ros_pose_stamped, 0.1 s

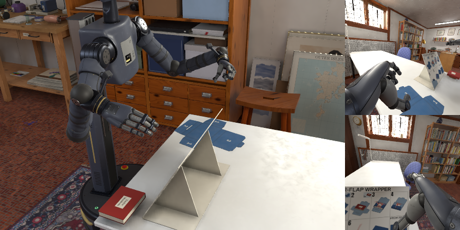R 419 -583 1081, 53 36 -77, 80 -50 31, 96, tips 15 -36 106, 21 129 107, 4 130 108, -13 131 104, -30 123 85. L 550 97 973, -18 -77 -61, -78 49 -39, 39, tips 15 -10 115, 15 -84 116, 6 -44 74, -10 -40 66, -21 -39 60. Base. Camera 830 -1519 1666, -28 84 -47, 96 29 -4
right_pose: {position: {x: 0.4188, y: -0.5833, z: 1.0813}, orientation: {x: -0.799, y: -0.498, z: -0.337, w: 0.014}}
right_gripper: {position: 0.0960}
right_thumb: {thumb_x: 0.0149, thumb_y: -0.0363, thumb_z: 0.1063}
right_index: {index_x: 0.0211, index_y: 0.1293, index_z: 0.1072}
right_middle: {middle_x: 0.0038, middle_y: 0.1303, middle_z: 0.1082}
right_ring: {ring_x: -0.0127, ring_y: 0.1310, ring_z: 0.1042}
right_little: {little_x: -0.0301, little_y: 0.1234, little_z: 0.0855}
left_pose: {position: {x: 0.5502, y: 0.0966, z: 0.9733}, orientation: {x: 0.358, y: -0.822, z: 0.355, w: 0.265}}
left_gripper: {position: 0.0393}
left_thumb: {thumb_x: 0.0152, thumb_y: -0.0097, thumb_z: 0.1150}
left_index: {index_x: 0.0152, index_y: -0.0842, index_z: 0.1160}
left_middle: {middle_x: 0.0059, middle_y: -0.0440, middle_z: 0.0740}
left_ring: {ring_x: -0.0096, ring_y: -0.0399, ring_z: 0.0660}
left_little: {little_x: -0.0214, little_y: -0.0395, little_z: 0.0597}
base: {forward: 0.0000, left: 0.0000, turn_left: 0.000}

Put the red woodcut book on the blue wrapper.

right_pose: {position: {x: 0.4027, y: -0.6079, z: 1.0414}, orientation: {x: -0.802, y: -0.536, z: -0.264, w: 0.007}}
right_thumb: {thumb_x: 0.0147, thumb_y: -0.0362, thumb_z: 0.1059}
right_index: {index_x: 0.0210, index_y: 0.1293, index_z: 0.1072}
right_middle: {middle_x: 0.0039, middle_y: 0.1304, middle_z: 0.1081}
right_ring: {ring_x: -0.0126, ring_y: 0.1307, ring_z: 0.1039}
right_little: {little_x: -0.0306, little_y: 0.1248, little_z: 0.0836}
left_pose: {position: {x: 0.5556, y: 0.0945, z: 0.9492}, orientation: {x: 0.316, y: -0.861, z: 0.338, w: 0.213}}
left_gripper: {position: 0.0397}
left_thumb: {thumb_x: 0.0145, thumb_y: -0.0098, thumb_z: 0.1147}
left_index: {index_x: 0.0151, index_y: -0.0845, index_z: 0.1164}
left_middle: {middle_x: 0.0059, middle_y: -0.0440, middle_z: 0.0739}
left_ring: {ring_x: -0.0097, ring_y: -0.0399, ring_z: 0.0660}
left_little: {little_x: -0.0212, little_y: -0.0390, little_z: 0.0603}
base: {forward: 0.0002, left: 0.0000, turn_left: 0.001}
